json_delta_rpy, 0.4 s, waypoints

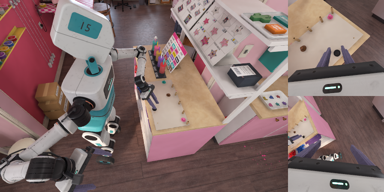R 211 -466 1191, 42 19 -89, -33 -88 -34, 128. L 454 68 935, 53 -20 -82, -36 -93 0, 44. Base. Camera 378 -573 1878, -2 61 -80, 100 9 4

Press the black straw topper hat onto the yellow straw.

{"left": {"position": {"x": 0.0, "y": 0.2, "z": -43.5}}, "base": {"forward": 0.1, "left": 0.0, "turn_left": 0.0}}
